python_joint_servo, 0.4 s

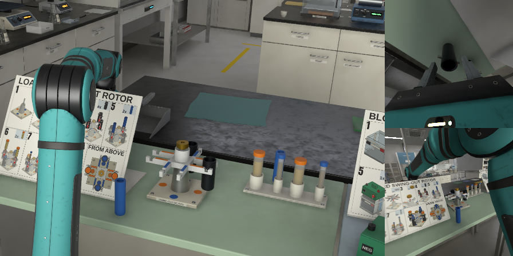R joints 3 16 87 6 70 -44, 841 -13 890, 11 10 -99, -64 77 0, 60. Camera -808 -219 1570, 92 -5 -38, -3 -100 6
arm.servo_j([0.047, 0.280, 1.525, 0.112, 1.223, -0.767])
arm.gripper.move(0.060)

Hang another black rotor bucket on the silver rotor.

arm.servo_j([0.047, 0.280, 1.527, 0.112, 1.222, -0.767])
arm.gripper.move(0.030)
